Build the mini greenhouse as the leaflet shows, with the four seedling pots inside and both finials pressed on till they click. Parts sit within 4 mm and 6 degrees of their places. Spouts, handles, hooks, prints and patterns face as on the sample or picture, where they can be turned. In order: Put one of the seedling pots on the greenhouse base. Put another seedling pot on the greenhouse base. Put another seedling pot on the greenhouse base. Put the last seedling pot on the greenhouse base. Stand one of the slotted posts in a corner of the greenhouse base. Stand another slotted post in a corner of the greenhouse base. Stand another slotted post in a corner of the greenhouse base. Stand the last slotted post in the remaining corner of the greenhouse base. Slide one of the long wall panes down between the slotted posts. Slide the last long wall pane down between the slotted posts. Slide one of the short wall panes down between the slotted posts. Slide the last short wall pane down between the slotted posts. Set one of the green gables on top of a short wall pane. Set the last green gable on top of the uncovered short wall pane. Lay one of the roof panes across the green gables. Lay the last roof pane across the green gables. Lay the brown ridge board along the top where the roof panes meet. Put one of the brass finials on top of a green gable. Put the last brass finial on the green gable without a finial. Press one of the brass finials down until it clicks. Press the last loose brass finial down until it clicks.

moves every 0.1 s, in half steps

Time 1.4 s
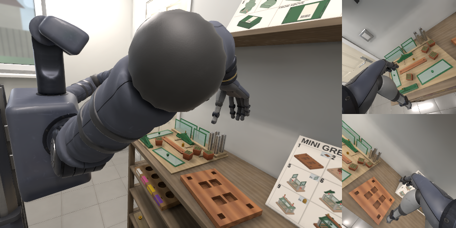C515 R551539384500600500578500563096t515488623i521606624m504606625r487607622l472604602e504502294 L481558475500600500423500437096t515512623i521394624m504394625r487393622l472396602e399533506

hold
B500500502
B500500508
B500500517
B500500525
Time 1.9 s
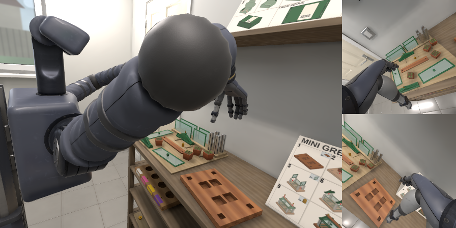C515 R551539389500600500576500565096t515488623i521606624m504606625r487607622l472604602e506502296 L477557477500600500425500434096t515512623i521394624m504394625r487393622l472396602e396533506

R498500504 L497500503 B500500533
B500500540
B500500547
R499498502 B500500553
B500500559
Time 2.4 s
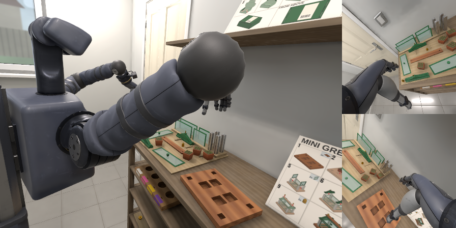C515 R546539411500600500565500576096t515488623i521606624m504606625r487607622l472604602e517501313 L460558487500600500435500424096t515512623i521394624m504394625r487393622l472396602e374533502

B500500565
R497500501 L497500501 B500500569
B500500573
B500500576
B500500579
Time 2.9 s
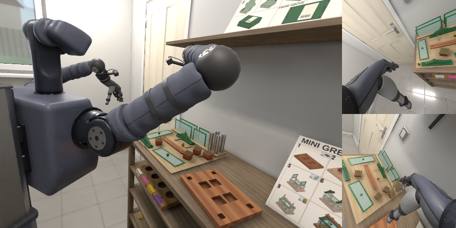C515 R531539447500600500543500591096t515488623i521606624m504606625r487607622l472604602e528501345 L427558497500600500458500409096t515512623i521394624m504394625r487393622l472396602e340533489

B500500581
B500500582
B500500582
B500500581
B500500579
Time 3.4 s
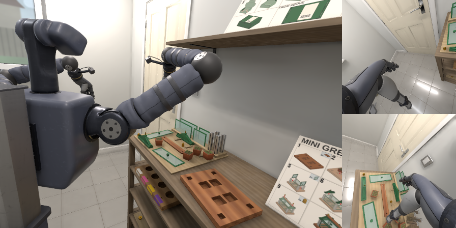C515 R501539482500600500512500599096t515488623i521606624m504606625r487607622l472604602e530501384 L387558497500600500488500401096t515512623i521394624m504394625r487393622l472396602e307533462

B500500577
B500500574
B500500569
B500500564
B500500559
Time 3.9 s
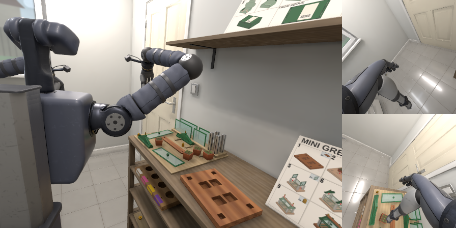C515 R464539505500600500483500598096t515488623i521606624m504606625r487607622l472604602e522501417 L351558486500600500518500402096t515512623i521394624m504394625r487393622l472396602e286533432

B500500554
B500500547
B500500540
R503500499 L502500501 B500500532
B500500525
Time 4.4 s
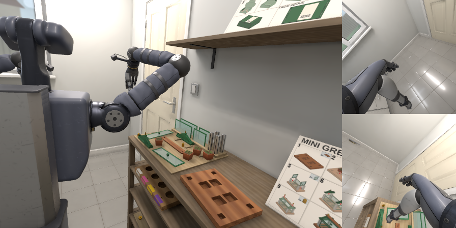C515 R444539512500600500468500595096t515488623i521606624m504606625r487607622l472604602e513501436 L334558476500600500533500405096t515512623i521394624m504394625r487393622l472396602e278533410

B500500517
R504500500 L504498502 B500500509
B503500502
B510500500
B521500499
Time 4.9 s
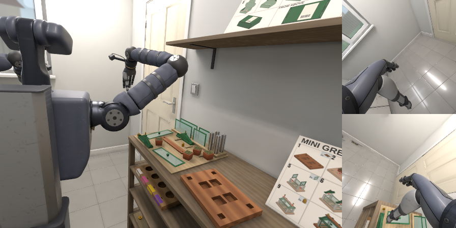C515 R440539514500600500465500594096t515488623i521606624m504606625r487607622l472604602e510502441 L331557475500600500536500407096t515512623i521394624m504394625r487393622l472396602e276533408

L498504505 B533500499
B543500499
B551500499
B557500499
B562500500
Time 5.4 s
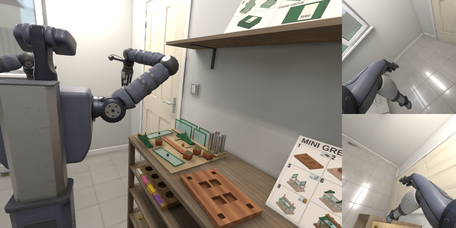C515 R430539540500600500465500594096t515488623i521606624m504606625r487607622l472604602e502502464 L321557502500600500536500407096t515512623i521394624m504394625r487393622l472396602e268533431

B564500500
B565500500
B564500499
B560500499
B554500499
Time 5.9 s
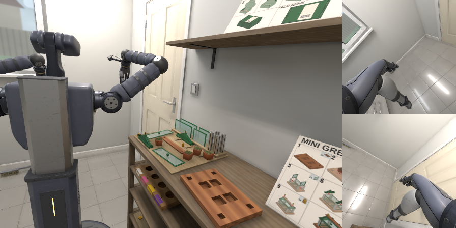C515 R418539574500600500465500594096t515488623i521606624m504606625r487607622l472604602e490502497 L309558535500600500535500406096t515512623i521394624m504394625r487393622l472396602e256533464

B547500500
B538500500
B528500500
B517500500
B507500499
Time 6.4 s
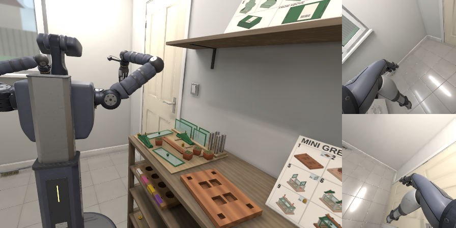C515 R412540589500600500465500594096t515488623i521606624m504606625r487607622l472604602e483502514 L304558551500600500535500406096t515512623i521394624m504394625r487393622l472396602e249533482

B500500495
B499500488
B500500480
B500500472
B500500464
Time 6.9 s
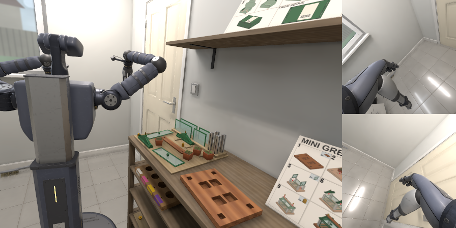C515 R423539585500600500472500596096t515488623i521606624m504606625r487607622l472604602e487502508 L311558555500600500529500404096t515512623i521394624m504394625r487393622l472396602e251533489

R503500499 L502500501 B500500457
B500500450
L503498499 B500500444
R503500499 B500500439
L502500501 B500500434
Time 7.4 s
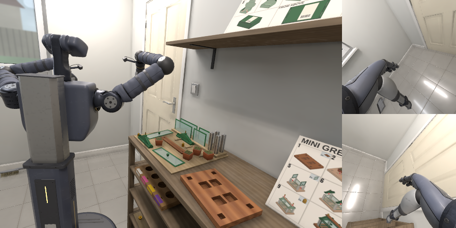C515 R451539573500600500493500600096t515488623i521606624m504606625r487607622l472604602e497502486 L336558567500600500508500400096t515512623i521394624m504394625r487393622l472396602e262533514

B500500429
B500500425
B500500423
B500500421
B500500419
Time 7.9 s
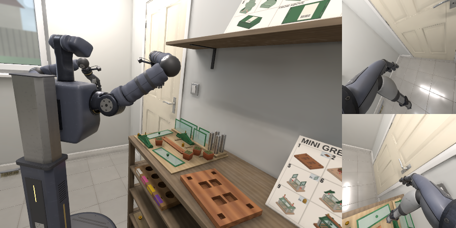C515 R484539547500600500522500598096t515488623i521606624m504606625r487607622l472604602e503502450 L373558574500600500479500402096t515512623i521394624m504394625r487393622l472396602e286533544

B500500418
B500500418
B500500419
B500500420
B500500423
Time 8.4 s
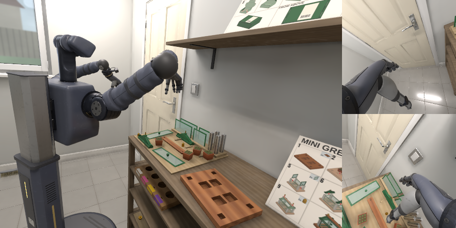C515 R508539513500600500548500587096t515488623i521606624m504606625r487607622l472604602e498502412 L408558571500600500452500412096t515512623i521394624m504394625r487393622l472396602e321533568

B500500427
B500500431
B500500435
B500500441
B500500447
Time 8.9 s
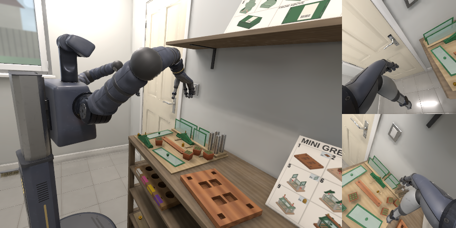C515 R521539475500600500571500571096t515488623i521606624m504606625r487607622l472604602e485502382 L441557558500600500430500429096t515512623i521394624m504394625r487393622l472396602e354533579

B500500453
B500500460
R499498502 L497500501 B500500467
B500500475
R498500504 B500500482
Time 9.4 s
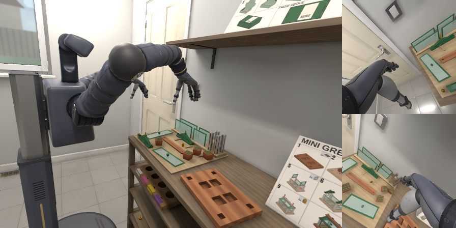C515 R524539457500600500579500561096t515488623i521606624m504606625r487607622l472604602e475502367 L455557549500600500421500438096t515512623i521394624m504394625r487393622l472396602e373533581

R498500504 L498500504 B500500490
hold
hold
hold
hold
hold
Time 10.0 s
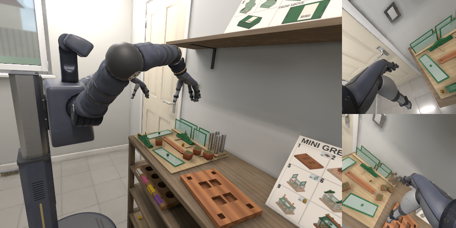C515 R524539455500600500580500560096t515488623i521606624m504606625r487607622l472604602e473502366 L456558548500600500420500439096t515512623i521394624m504394625r487393622l472396602e376533581

R500498500 L500496500
R500488500e500488500 L500488500e500488500
R500472500e500472500 L500474500e500474500
R498460499e500462500 L498460499e500462500
R498452499e499458502 L498452499e501456498
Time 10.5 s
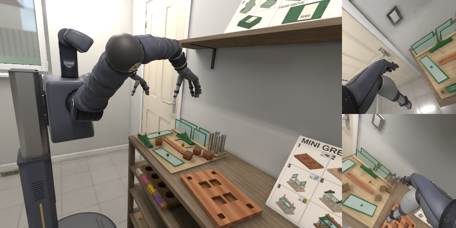C515 R524532455500600500580500560096t515488623i521606624m504606625r487607622l472604602e473496366 L456551548500600500420500439096t515512623i521394624m504394625r487393622l472396602e376528581

R500452500e499458502 L500452500e501456498
R500456500e500460500 L500458500e500460500
R500462500e500460500 L500462500e500460500
R500460500e500458500 L500460500e500460500
R500460500e500458500 L500458500e500460500
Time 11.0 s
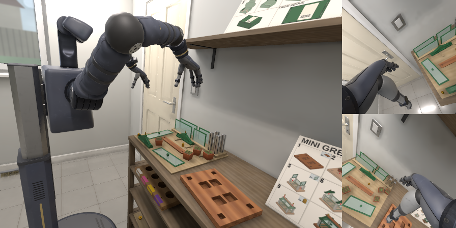C515 R524521455500600500580500560096t515488623i521606624m504606625r487607622l472604602e473485366 L456540548500600500420500439096t515512623i521394624m504394625r487393622l472396602e376516581

R500458500e500460500 L500458500e500460500
R498460499e500460500 L500460500e500460500
R500460500e500460500 L500462500e500460500
R500462500e500460500 L500462500e500460500
R500468500e501462498 L500468500e499464502
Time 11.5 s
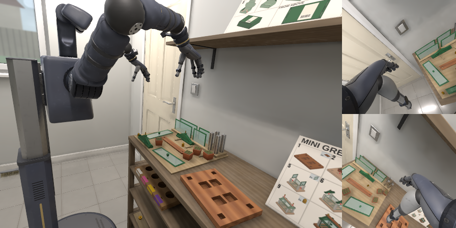C515 R524509455500600500580500560096t515488623i521606624m504606625r487607622l472604602e473474366 L456527548500600500420500439096t515512623i521394624m504394625r487393622l472396602e376505581

R500480500e502472496 L500480500e497474501
hold
R500500500
hold
hold
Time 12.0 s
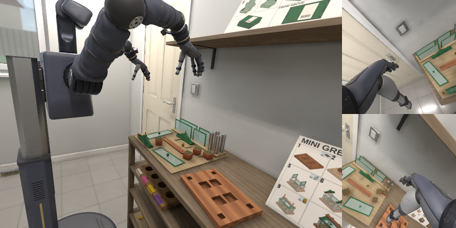C515 R524508455500600500580500560096t515488623i521606624m504606625r487607622l472604602e473470366 L456526548500600500420500439096t515512623i521394624m504394625r487393622l472396602e376502581

L498498499
hold
Ri498500500m500487500r500495501
Ri496500500m500461491r500472499l501485506
Ri495500500m501443468r501440477l505454502
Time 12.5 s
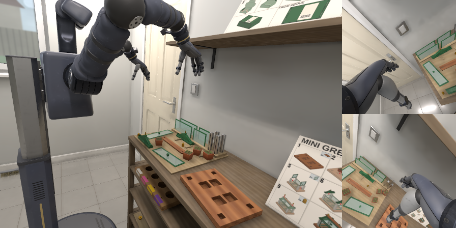C515 R524508455500600500580500560095t515488623i519606624m504591625r487598623l472602604e473470366 L456526548500600500420500439096t515512623i521394624m504394625r487393622l472396602e375502581

Rm502452453r502441452l507436478
Ri498500500m502476459r504464447l506451454
Rm501494478r502491466l504479458
Rl501499479
Rr500501497l500501493
